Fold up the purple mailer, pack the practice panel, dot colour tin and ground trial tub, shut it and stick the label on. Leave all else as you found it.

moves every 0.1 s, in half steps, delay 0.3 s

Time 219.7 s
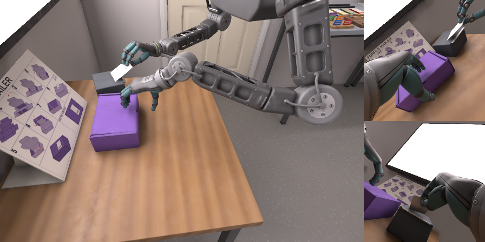C544 R445605438436547440463412470000t515542623i521553625m504555625r488550621e547592537 L464616387478597503597523489074t515498624i521409625m504408625r487408621e583583351

Re479498520
Re476498520
R501500498e474498524
Re471496524
Re465496526
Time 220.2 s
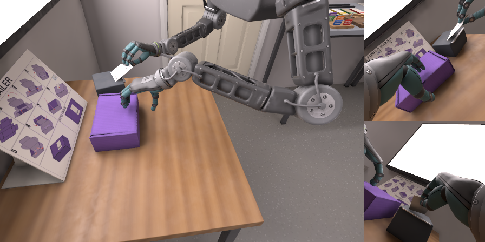C544 R445605438436547439463412470000t515542623i521553625m504555625r488550621e543592542 L465616387478597503597523489074t515498624i521409625m504408625r487408621e583583351

Re462494528
R500498500e456492529
R500498500e448490531
Re440488533
R500500500e433484532
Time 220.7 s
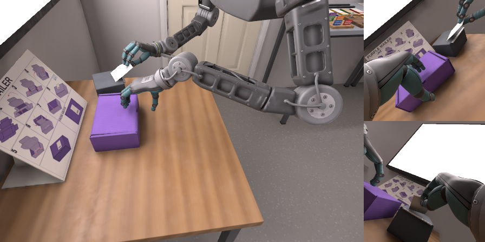C544 R445605438436547439463412470000t515542623i521553625m504555625r488550621e534591549 L465616387478597503597522489074t515498624i521409625m504408625r487408621e583583351

Re427480530 L498500499
Re423478526
Re422474520
R501496498e427472516 L499498497500502500500
R511470497e458480514 L491492476501516498500
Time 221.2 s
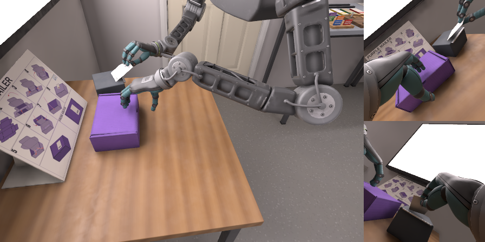C544 R445605438436548440463412470000t515542623i521553625m504555625r488550621e517587558 L464616386478597503597522489074t515498624i521409625m504408625r487408621e583583351

R521442492e495494509 L481484451501534494500
R521444461499506502500e518524474 L477480439501542491500
R511464432499514502500e524550430 L476480443501540487500
R504484418500518500500 L477482453499540483500
R497494416502518501500 L478484459497540482500
